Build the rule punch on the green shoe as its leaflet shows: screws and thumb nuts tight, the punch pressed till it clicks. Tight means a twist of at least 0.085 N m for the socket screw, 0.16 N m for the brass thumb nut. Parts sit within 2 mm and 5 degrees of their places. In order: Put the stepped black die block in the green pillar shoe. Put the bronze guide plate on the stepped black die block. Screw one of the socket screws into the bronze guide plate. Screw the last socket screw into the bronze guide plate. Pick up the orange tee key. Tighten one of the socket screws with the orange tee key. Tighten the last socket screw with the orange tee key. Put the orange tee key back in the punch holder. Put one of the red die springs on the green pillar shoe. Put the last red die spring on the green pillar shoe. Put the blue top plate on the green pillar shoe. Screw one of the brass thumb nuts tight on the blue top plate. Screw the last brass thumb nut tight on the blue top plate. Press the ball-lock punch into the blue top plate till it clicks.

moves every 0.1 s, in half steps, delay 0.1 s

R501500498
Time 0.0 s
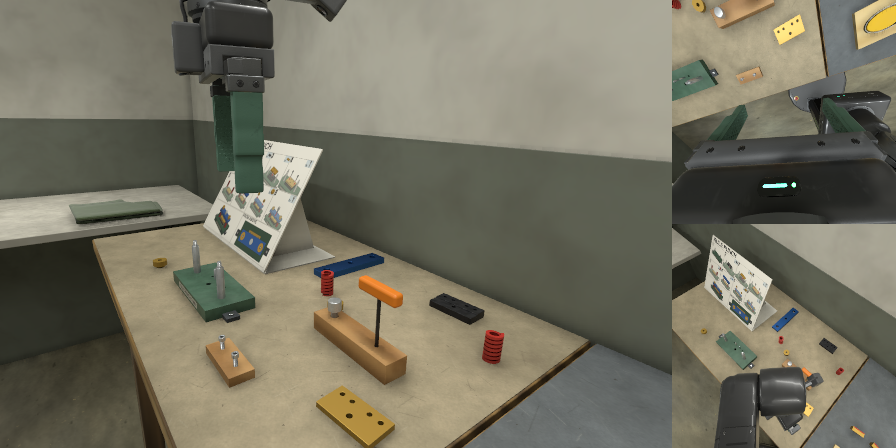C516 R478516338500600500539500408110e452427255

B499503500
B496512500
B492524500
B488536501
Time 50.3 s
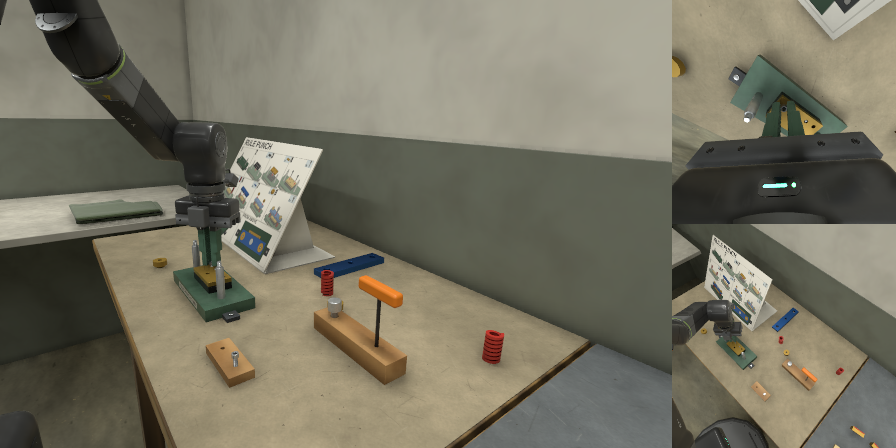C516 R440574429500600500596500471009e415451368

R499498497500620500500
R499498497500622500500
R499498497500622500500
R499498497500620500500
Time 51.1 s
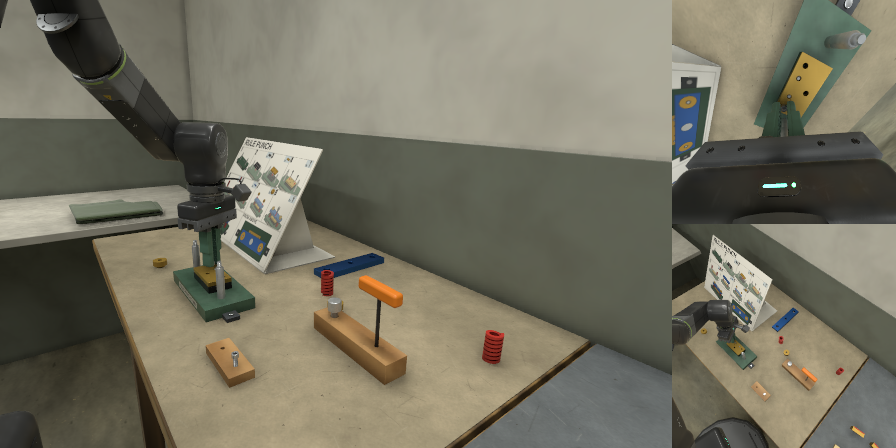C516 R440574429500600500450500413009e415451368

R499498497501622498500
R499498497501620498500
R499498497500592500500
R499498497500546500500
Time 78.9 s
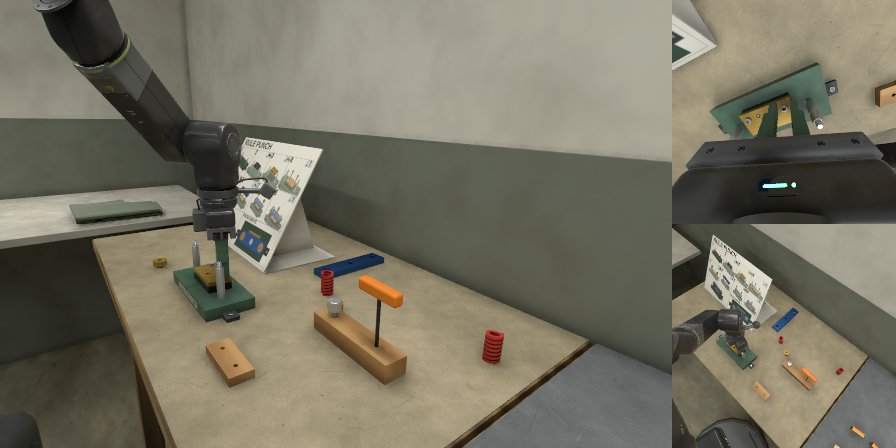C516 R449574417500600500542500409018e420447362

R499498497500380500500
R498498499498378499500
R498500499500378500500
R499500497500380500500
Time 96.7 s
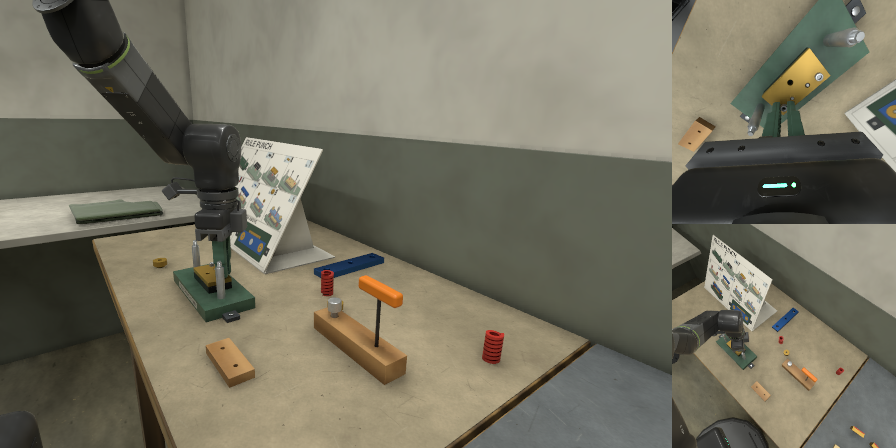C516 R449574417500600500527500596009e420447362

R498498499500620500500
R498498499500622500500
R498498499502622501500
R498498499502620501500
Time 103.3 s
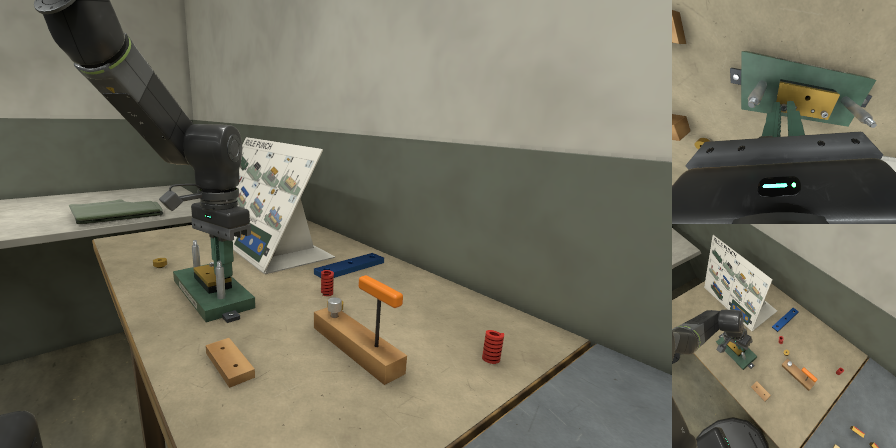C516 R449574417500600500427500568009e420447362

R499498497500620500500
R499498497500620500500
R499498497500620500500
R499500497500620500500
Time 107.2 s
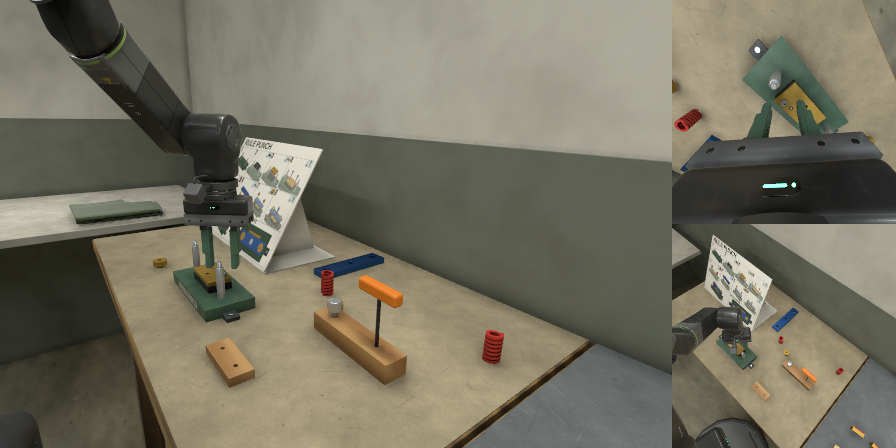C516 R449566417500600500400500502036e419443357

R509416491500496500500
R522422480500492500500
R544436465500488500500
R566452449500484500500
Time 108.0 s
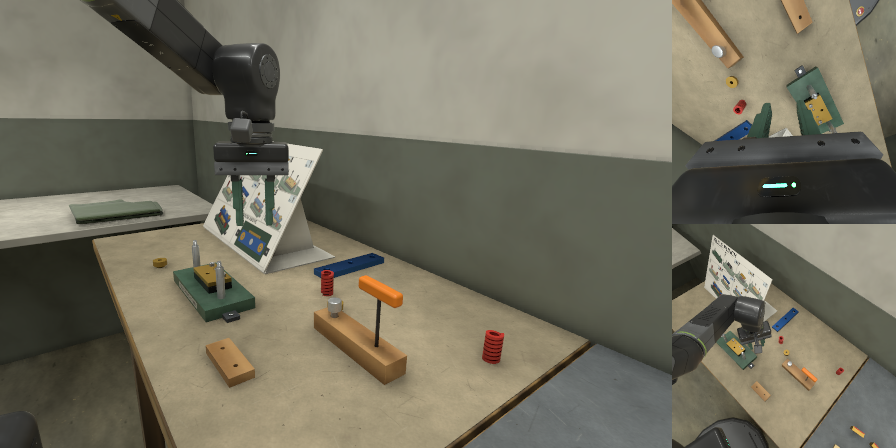C516 R470545402500600501402500482036e423436340

R590486430498470499500
R591486428500470500500
R593486429500470500500
R592486431498472499500
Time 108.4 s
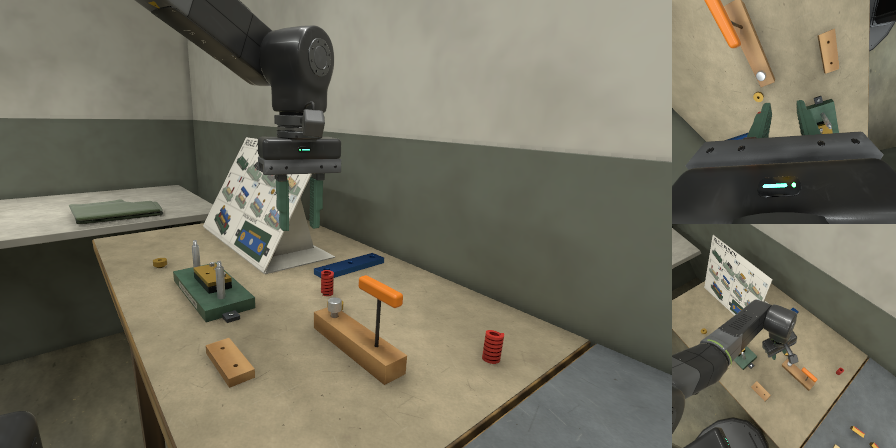C516 R493541386499600500409500459036e432435334

R589490432499474497500
R585498435501478498500
R575514441500482500500
R561528451498486499500
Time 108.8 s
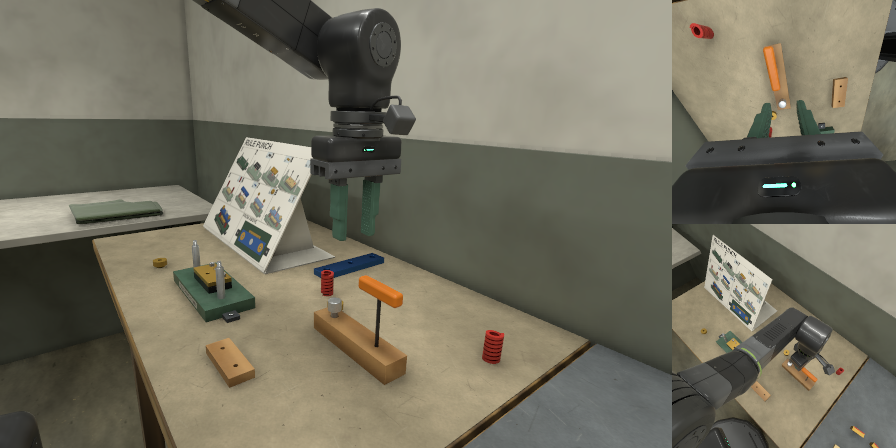C516 R509541374500600501416500445036e439437332

R537534470498492499500
R514530487499496497500
R501518498
hold
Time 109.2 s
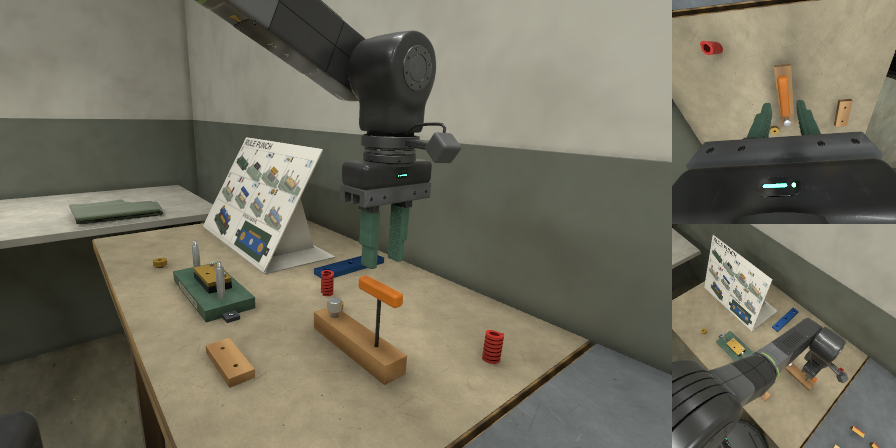C516 R516548369500600500420500440036e446440333

R498500499500500500500
hold
R498502499
R498520499
R498540499
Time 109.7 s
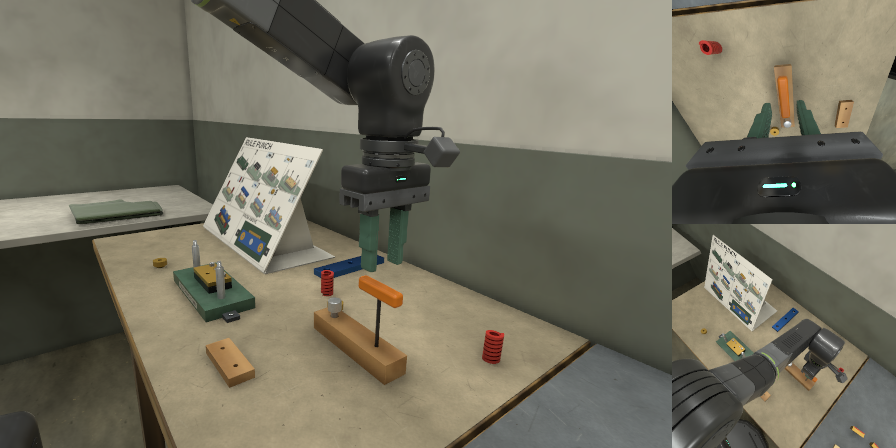C516 R516550369500600500420500440036e447440334

R498556499
R498562499
R496564498
R496562498
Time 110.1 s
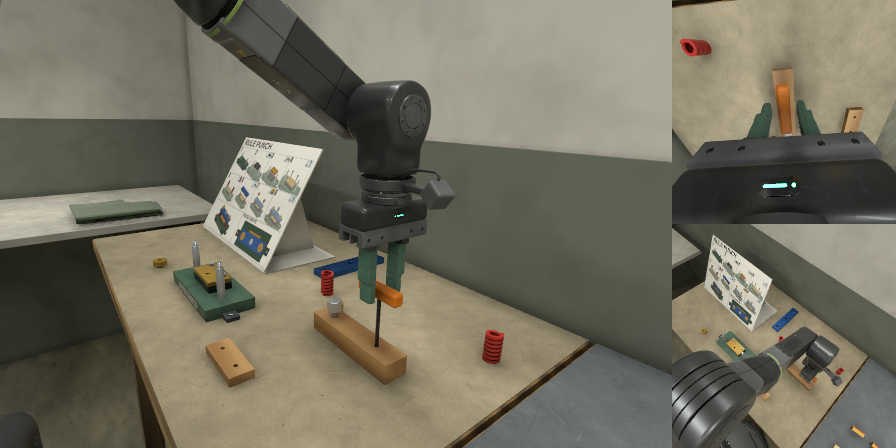C516 R516561369500600500420500440036e451443337

R498552499
R499538497
R499520497
hold
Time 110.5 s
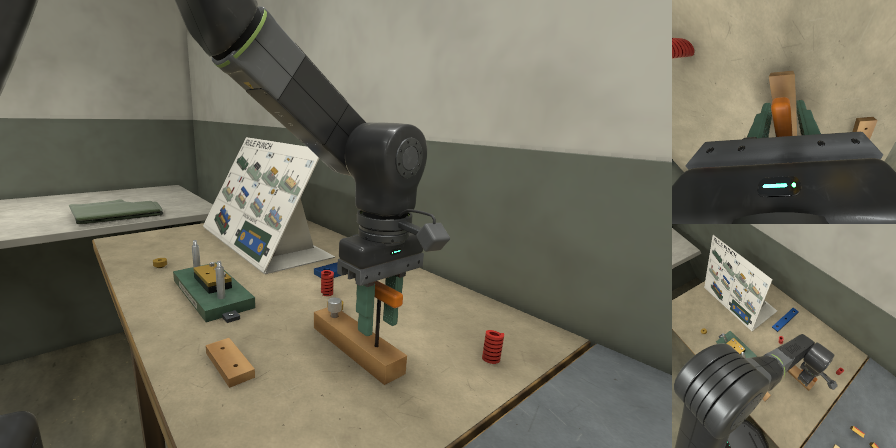C516 R516572369500600500420500440036e456448341

hold
hold
R498498499500502500464
hold
hold
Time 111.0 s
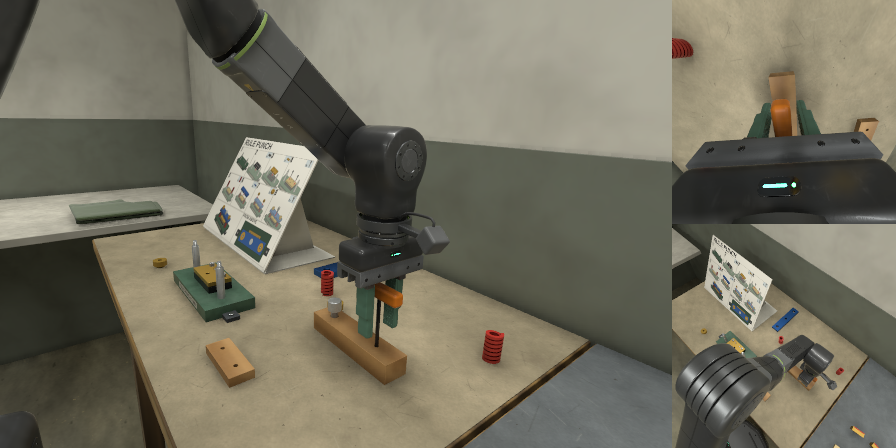C516 R516572369500600500419500441034e456448341

hold
hold
hold
R498486499
R498464499
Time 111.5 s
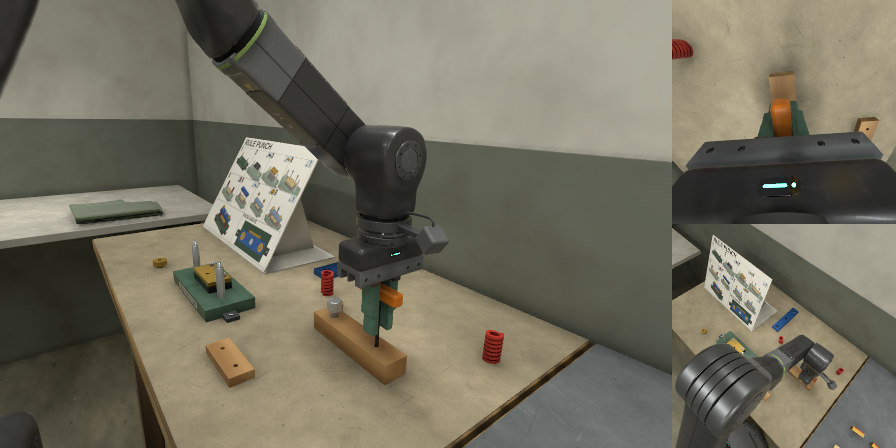C516 R516572369500600500419500441016e456448341

R495444502500492500500
R487436507500476500500
R470440522502454501500
R449450540500430500500
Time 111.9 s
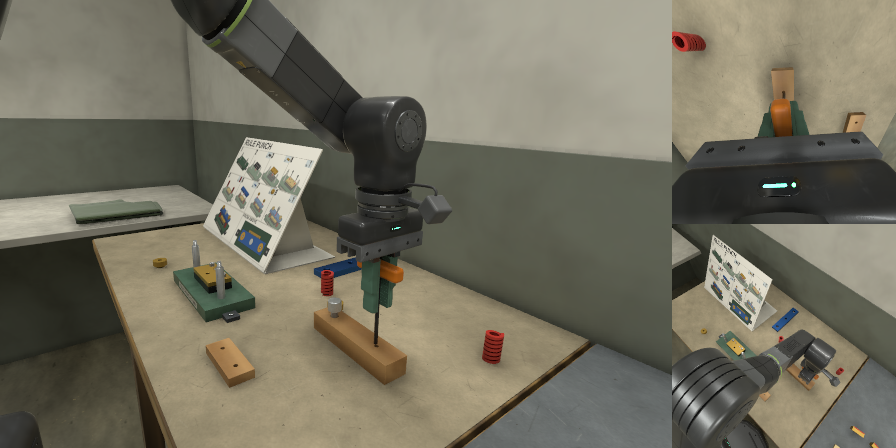C516 R515562370500600500424500435016e451444338

R434464551500412500500
R429476555499400502500
R433484553499396502500
R437490550500394500500
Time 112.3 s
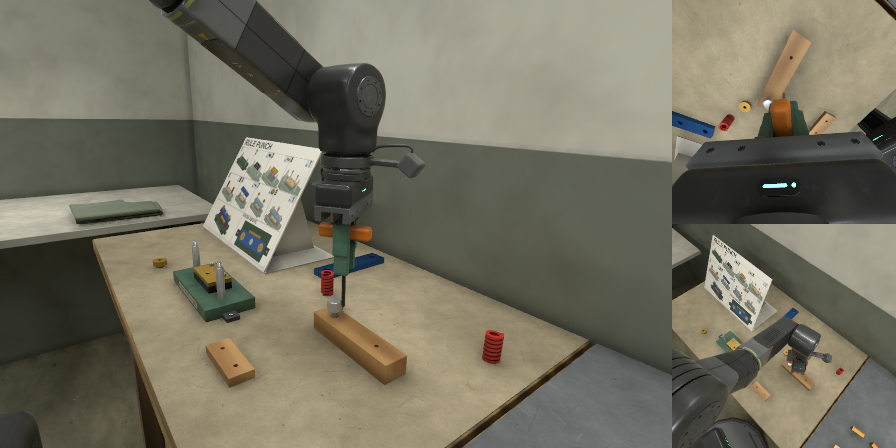C516 R502554380500600500476500403016e441440338

R438492548502394501500
R440490545502394501500
R442490544500394500500
R443492542500394500500
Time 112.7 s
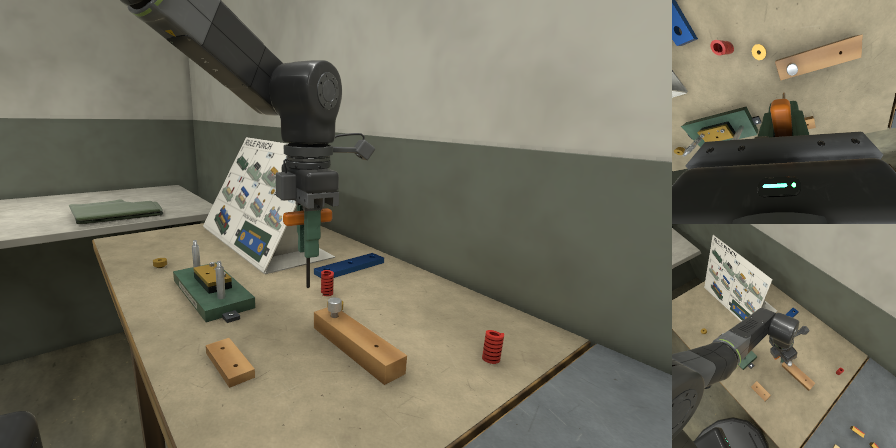C516 R489552390500600500552500415016e434438340

R445494543500394500500
R445494543500394500500
R445492543500394500500
R445492543499394502500
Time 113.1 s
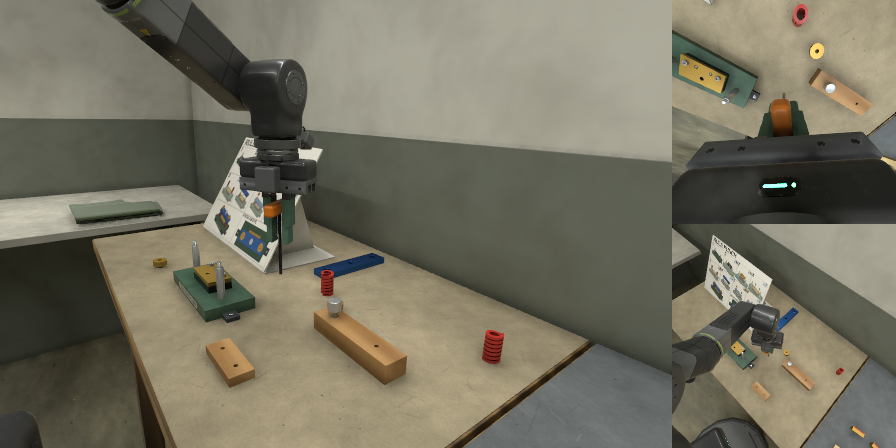C516 R477551400501600500597499478016e428438343

R443492542501394503500
R442492544502394501500
R441492546500394500500
R439494546500394500500
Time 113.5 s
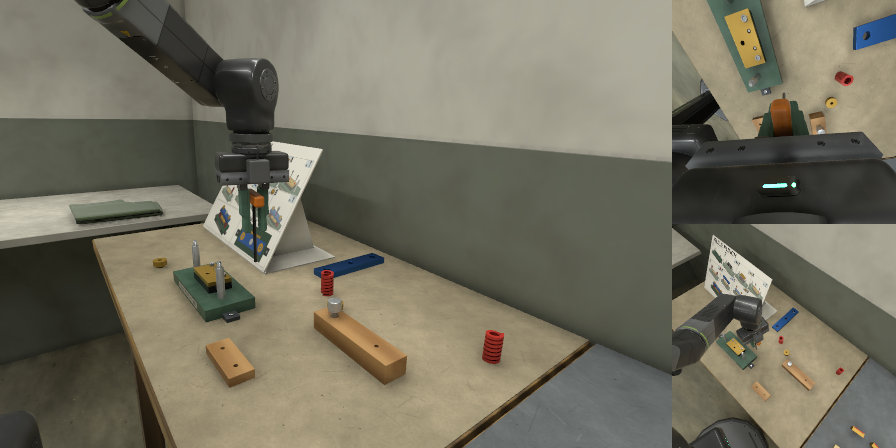C516 R465549410500600500584500554016e423438346

R434496551502394501500
R429498555502394501500
R429508555500400500500
R433524553500412500500
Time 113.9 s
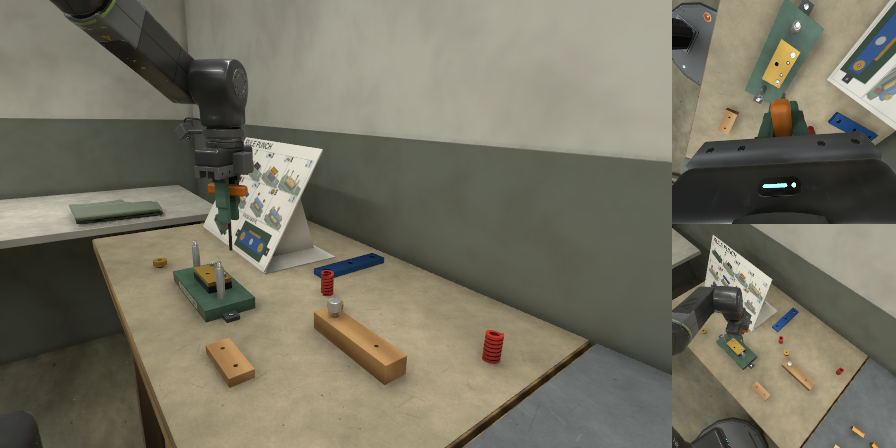C516 R451549421500600500521500598016e417440351

R450536539502434501500
R474538518502462501500
R494528503502484501500
hold
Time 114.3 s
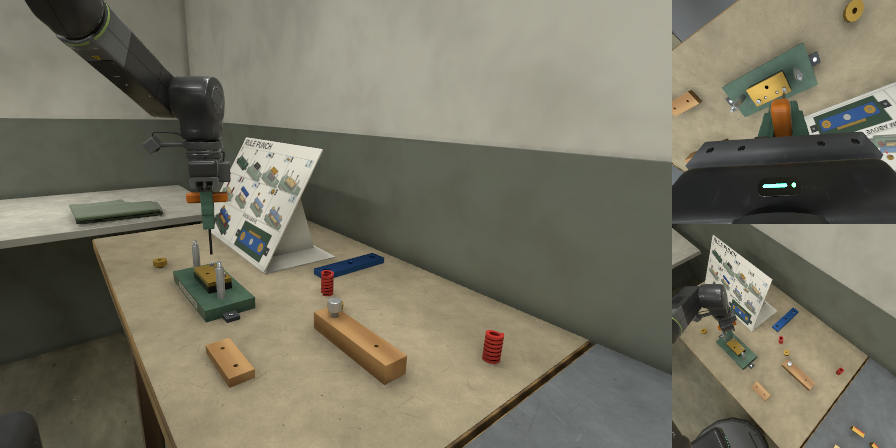C516 R440557429500600500470500596016e414444359

R501502498
R499498497500500500500
hold
R501500498
R501508498
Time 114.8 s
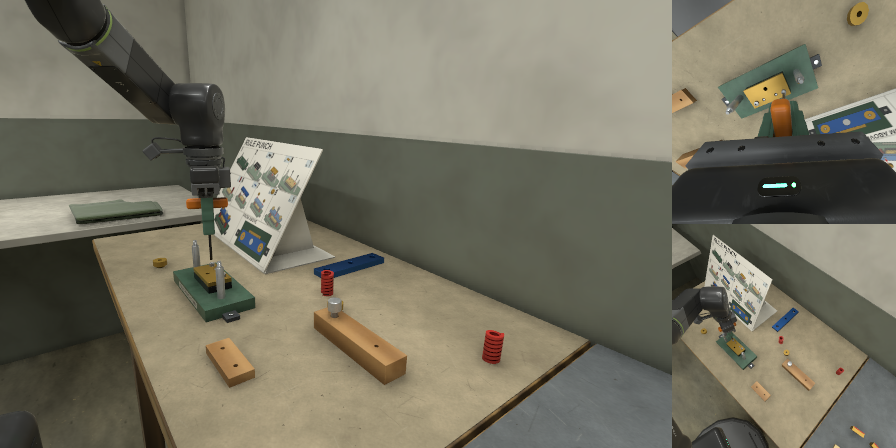C516 R440558429500600500469500595016e414444359

R501512498
R501510498
R501506498
hold
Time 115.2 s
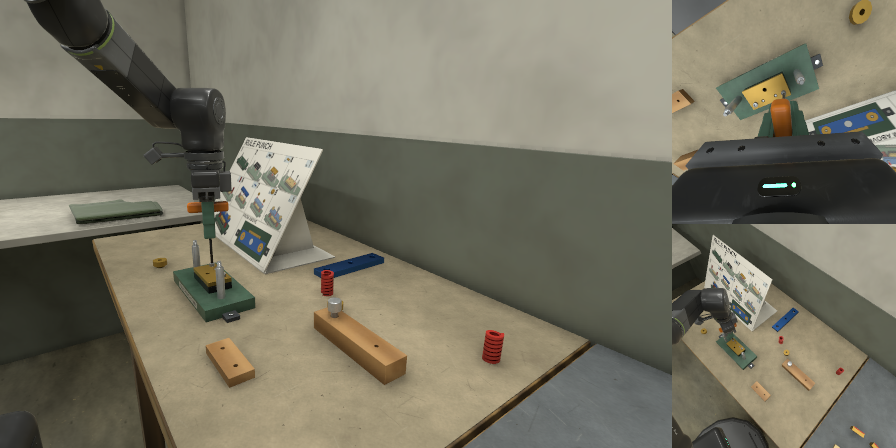C516 R440560430500600500469500595016e414445360

R501500498
hold
hold
R501498498500548500500
R501498498500596500500
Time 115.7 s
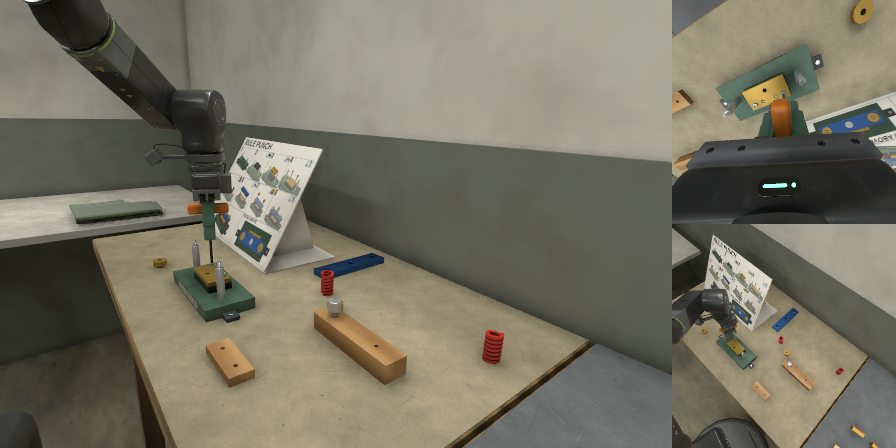C516 R440560430500600500469500595016e414445360

R499498497501614498500
R499498497501614498500
R501498498500614500500
R501498498500616500500
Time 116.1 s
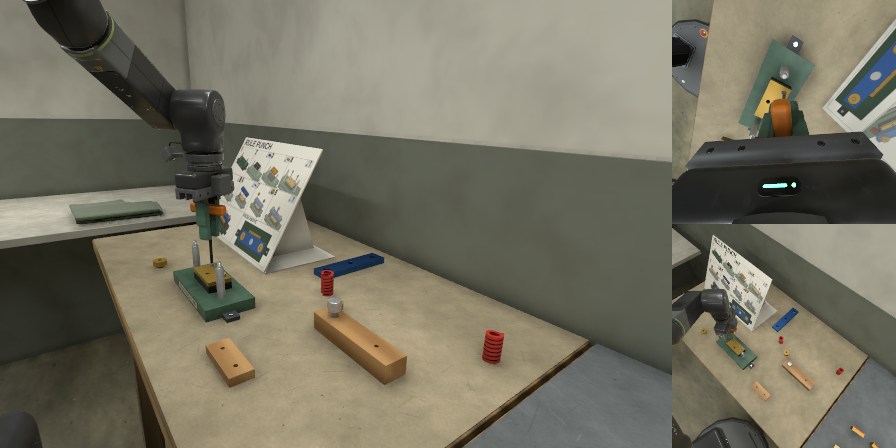C516 R440560429500600500544500590016e414445360

R501498498500616500500
R499498497500614500500
R499498497500614500500
R499498497500616500500
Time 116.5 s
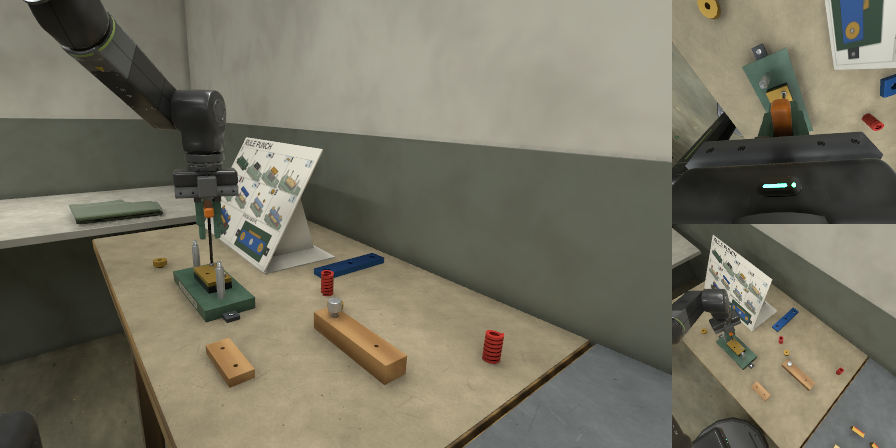C516 R440560430500600500597500525016e414445360

R499498497500616500500
R501498498500616500500
R501498498500616500500
R501498498500614500500
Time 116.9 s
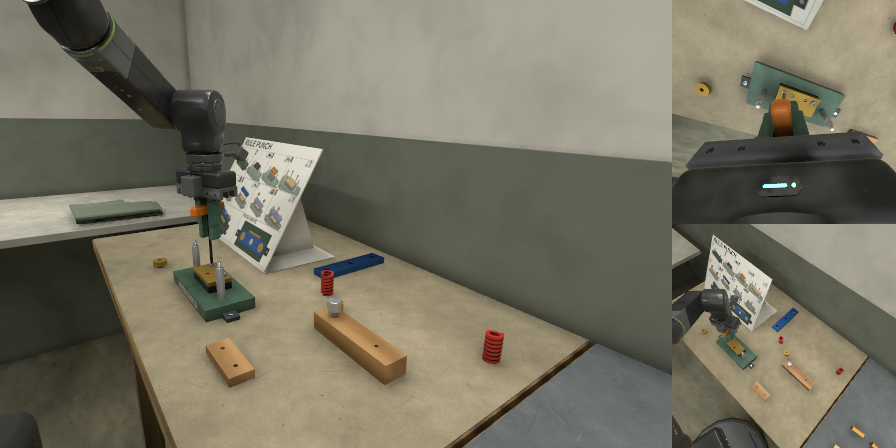C516 R440560429500600500582500443016e414445360

R499498497501614498500
R499498497503614499500
R501498498502604501500
R500498500502590501500
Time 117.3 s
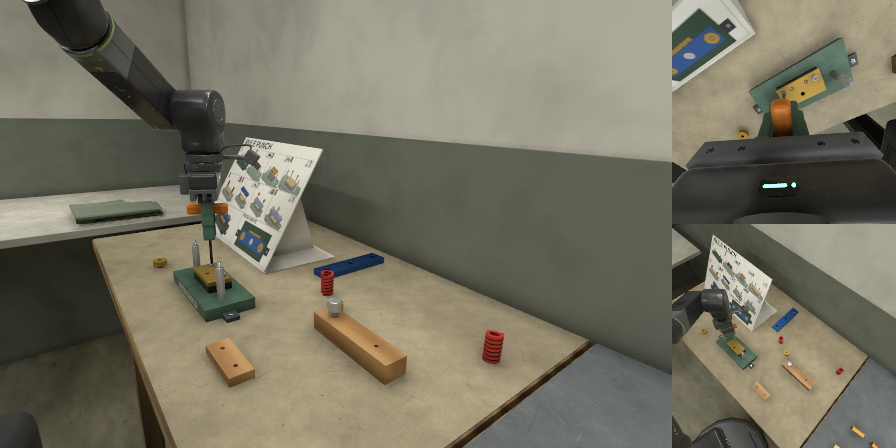C516 R440560429500600500512500401016e414445360

R500498500500576500500
R498498499500566500500
R501500498500556500500
R501500498500548500500
